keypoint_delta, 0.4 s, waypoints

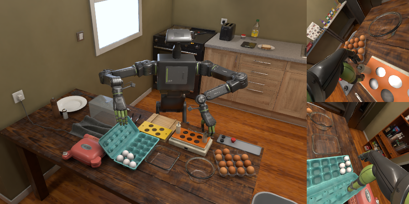R -178 854 1224, 1 100 0, 29 0 -96, 96, tips 15 -12 123, 21 106 124, 4 106 125, -13 107 122, -28 104 102. L 352 1000 1265, 0 100 1, -52 0 85, 45, tips 15 -17 125, 24 -76 125, 6 -77 125, -10 -41 65, -21 -39 60. Base. Camera 1910, 0 52 86, 100 -1 0

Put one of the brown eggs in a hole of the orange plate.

R499500500 L534460486486501493507500497t500500500i500499500m500499500r500500500l501500500 B500500500
